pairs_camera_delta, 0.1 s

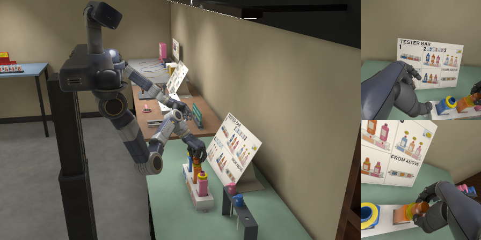R 80 190 1585, 1 92 38, 94 12 -32, 23, tips 15 28 123, 23 66 125, 5 66 125, -10 43 56, -22 41 51. L 19 -6 1781, 26 88 -39, -94 14 -32, 37, tips 15 -11 124, 15 -83 125, 6 -43 74, -10 -41 66, -22 -39 59. Base. Camera 1797, -1 -93 -38

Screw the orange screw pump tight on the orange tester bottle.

R: position x=+0 y=+0 z=+0 rotation rx=-0.2 ry=-0.3 rz=+0.0 grip=-15 thumb thumb_x=+2 thumb_y=+16 thumb_z=-5 index index_x=-1 index_y=-9 index_z=-3 middle middle_x=+1 middle_y=-8 middle_z=-3 ring ring_x=+0 ring_y=+0 ring_z=+0 little little_x=+0 little_y=+0 little_z=+0 | L: position x=+0 y=+0 z=+0 thumb thumb_x=+0 thumb_y=+0 thumb_z=+0 index index_x=+0 index_y=-1 index_z=+0 middle middle_x=+0 middle_y=+0 middle_z=-1 ring ring_x=+0 ring_y=+0 ring_z=+0 little little_x=+0 little_y=+0 little_z=+0 | base forward=+0 left=+0 turn_left=+0.0
